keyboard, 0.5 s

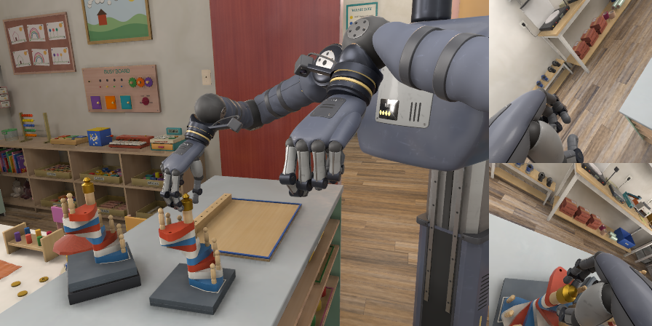R -148 309 826, 0 100 1, -70 1 -72, 32, tips 15 23 124, 24 71 126, 6 70 125, -10 40 61, -22 39 56. L 83 187 496, 0 100 0, 74 0 67, 9, tips 18 -30 106, 18 -64 107, 7 -44 74, -10 -40 66, -22 -39 59. Base. Camera 541, -1 26 96, 100 5 0

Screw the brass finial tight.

R> a1 w1 q51 x1 thumb 0 1 0 index 0 -2 0 middle 0 -1 0 ring 0 0 3 little 0 0 4
